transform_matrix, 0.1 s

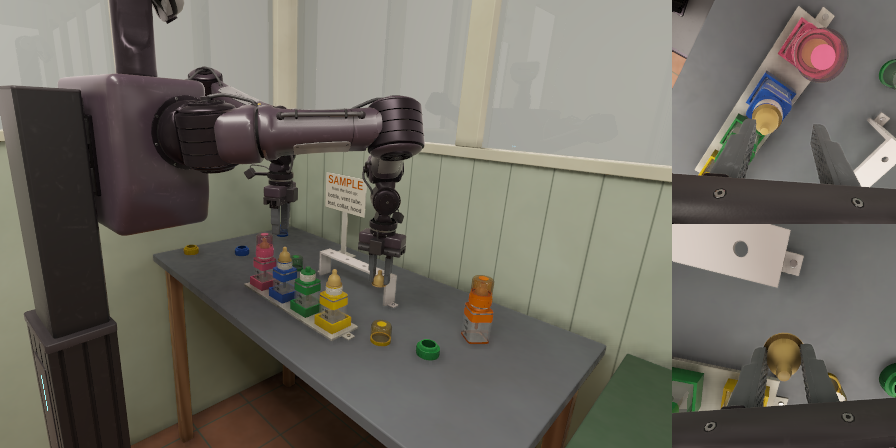R 510 -274 108, 1 0 -100, 25 -97 0, 28. L 402 -6 204, 0 0 -100, 90 43 0, 48. Base. Camera -276 -826 518, 71 65 -27, 68 -73 4
right matrix: 0.967 0.254 0.007 0.510 0.254 -0.967 -0.001 -0.274 0.007 0.002 -1.000 0.108; gripper: 0.028
left matrix: -0.433 0.901 0.002 0.402 0.901 0.433 -0.001 -0.006 -0.002 0.001 -1.000 0.204; gripper: 0.048
base: 0.000 0.000 0.000

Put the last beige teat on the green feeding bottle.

right matrix: 0.967 0.253 -0.004 0.474 0.253 -0.967 0.001 -0.233 -0.004 -0.002 -1.000 0.145; gripper: 0.024
left matrix: -0.618 0.786 0.001 0.418 0.786 0.618 0.000 0.044 -0.001 0.001 -1.000 0.206; gripper: 0.070
